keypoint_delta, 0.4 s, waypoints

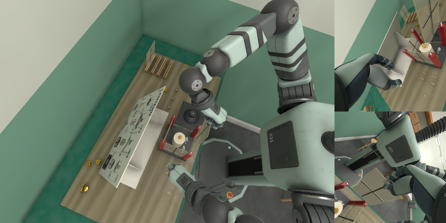R 195 534 182, 2 98 -21, 93 -10 -36, 0, tips 13 34 103, 20 43 105, 5 43 105, -8 36 47. L 88 590 15, -1 100 0, 68 0 -73, 39, tips 13 -14 104, 20 -66 105, 6 -66 105, -8 -34 55. Base. Camera 880, 8 92 38, 100 -8 0

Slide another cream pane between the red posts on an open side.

R494508504510499495510498495t506539472i493476485m498478484r500500500 L499500500504501497498501504t500500500i500500500m500500500r500500500 B500500500
